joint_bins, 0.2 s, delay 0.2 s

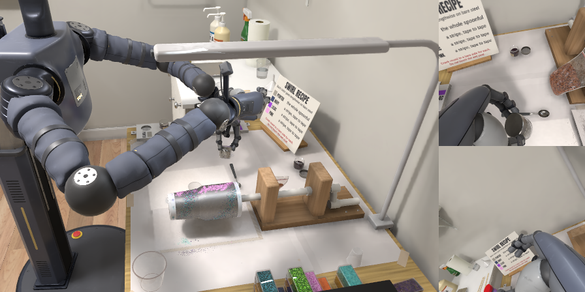R joints 73 55 -67 100 108 -27 61, 603 -97 370, -4 98 -21, 99 2 -11, 63, tips 15 9 124, 24 87 125, 6 87 125, -10 40 66, -21 39 60. L joints 69 22 -77 94 -131 82 -75, 571 0 120, -10 -43 -90, -85 -43 30, 32, tips 15 -21 124, 25 -68 126, 7 -69 125, -10 -43 56, -22 -41 51. Torso joints 662. Base. Camera 458 -1023 811, 7 83 -56, 100 -6 3

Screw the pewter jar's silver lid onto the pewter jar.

127 140 121 143 95 153 153 151 128 126 128 128 127 128 128 127 128 128 128 128 128 128 128 113 155 145 157 144 119 153 47 128 128 128 128 128 128 128 128 128 128 128 128 128 128 128 128 128 128 128
